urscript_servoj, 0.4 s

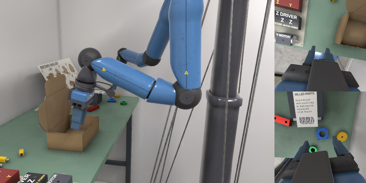R joints 50 25 70 13 -88 -61, 462 -587 105, 25 6 -97, 20 -98 -1, 80. L joints 2 -13 127 0 -102 0, 388 224 161, 21 1 -98, 2 -100 0, 35. Torso joints 824. Base. Camera 73 984 478, 14 -96 -24, -99 -15 3
servoj([0.8683, 0.4302, 1.2194, 0.2348, -1.5332, -1.0611]) # right
rq_move(37) # right
servoj([0.0282, -0.2242, 2.2090, -0.0005, -1.7735, -0.0044]) # left
rq_move(161) # left
set_torso([0.824])
set_base([0.000, 0.000, 0.0000])

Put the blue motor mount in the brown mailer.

servoj([0.8677, 0.4645, 1.0437, 0.2325, -1.3893, -1.0974]) # right
servoj([0.0266, -0.2243, 2.2090, -0.0017, -1.7737, -0.0031]) # left
set_base([0.000, 0.000, -0.0001])
